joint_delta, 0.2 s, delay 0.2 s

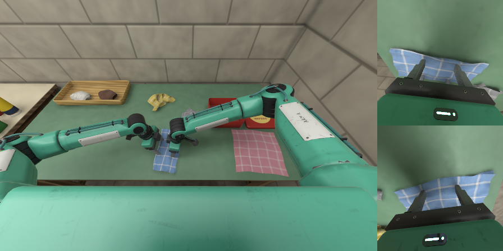R joints 78 11 -110 105 68 -62 18, 429 80 22, 3 17 -98, -99 13 -1, 76. L joints 52 52 -80 119 68 -68 -29, 439 161 28, -2 -29 -96, 100 -7 0, 76. Torso joints 680. Base. Head 0 54. Camera 128 2 660, 58 0 -81, 0 -100 0

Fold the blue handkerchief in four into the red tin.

R498498499497498501499500 L494494497491492506500500 B500500500
